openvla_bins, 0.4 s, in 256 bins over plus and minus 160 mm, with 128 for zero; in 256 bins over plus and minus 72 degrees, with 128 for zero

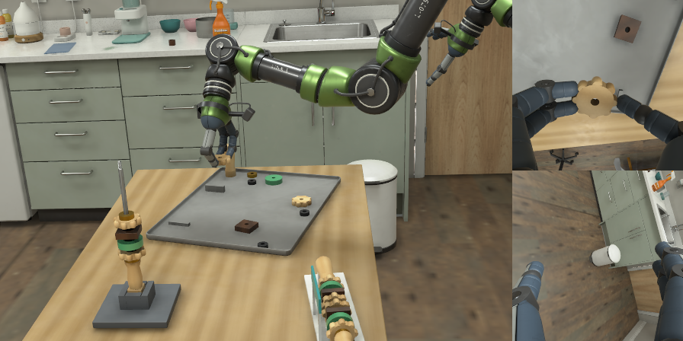R 482 -310 1978, -42 28 86, 15 -92 37, 126, tips 0 -75 146, 12 74 147, -12 74 147. L -80 -17 1592, 5 93 36, -34 36 -87, 39, tips 0 28 129, 12 -27 131, -12 -28 130. Base. Camera 675, -6 -93 -35

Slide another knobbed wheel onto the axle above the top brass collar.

128 128 128 128 128 128 255 128 128 128 128 128 128 128 128 128 104 117 60 127 122 126 48 128 128 128 128 128 128 128 128 128 128 128 128
